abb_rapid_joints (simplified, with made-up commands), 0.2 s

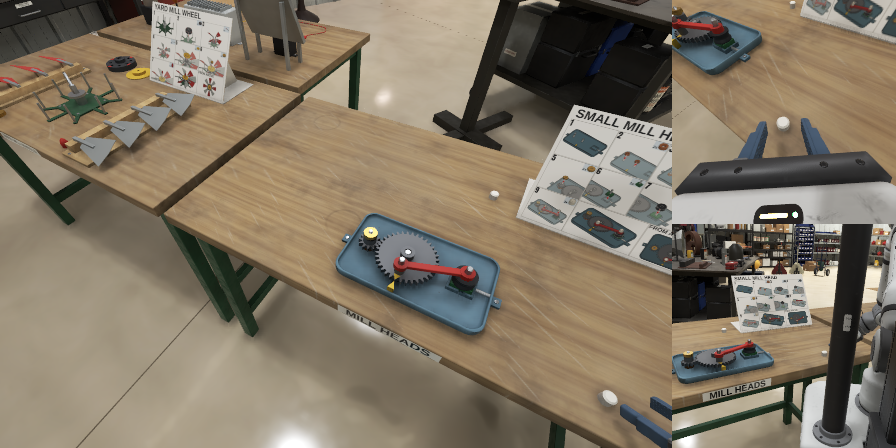R joints 7 27 134 82 50 24, 467 123 64, 18 75 -64, 97 -23 0, 47. Torso joints 500. Base. Head 65 49. Camera -43 221 669, 28 60 -75, 91 -42 0
MoveAbsJ [6.6,27.4,134.3,81.5,50.3,23.5], v10, fine, tool0;
g_MoveTo 47.5;
Set_torso [500.0];
Set_base [0.0,0.0,0.0];
Set_head [65.3,48.7];

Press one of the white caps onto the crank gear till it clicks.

MoveAbsJ [6.5,27.3,134.4,81.6,50.0,23.7], v10, fine, tool0;
Set_base [0.2,0.1,0.0];
